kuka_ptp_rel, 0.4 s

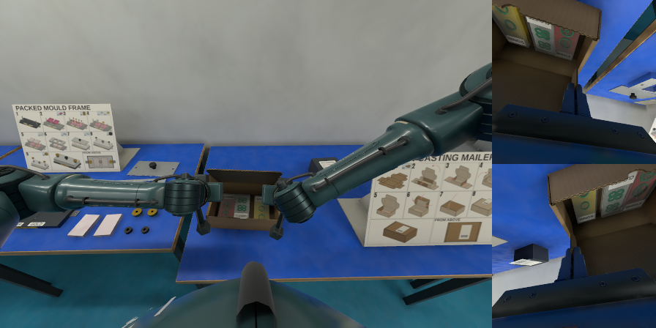R joints 111 19 -130 127 42 -72 127, 452 -84 145, 70 -3 -71, 6 100 2, 2. L joints 75 44 -94 130 28 -85 93, 457 132 145, 70 -1 -71, -2 100 -3, 2. Torso joints 388. Base. Head 2 40. Camera 114 4 545, 76 3 -64, 4 -100 0

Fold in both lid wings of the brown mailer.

R: PTP_REL {A1 0.05, A2 0.00, A3 0.04, A4 0.00, A5 0.07, A6 0.00, A7 -0.04}
R: GRIP(0.2)
L: PTP_REL {A1 0.07, A2 0.00, A3 0.18, A4 -0.04, A5 0.24, A6 0.00, A7 -0.20}
L: GRIP(41.4)
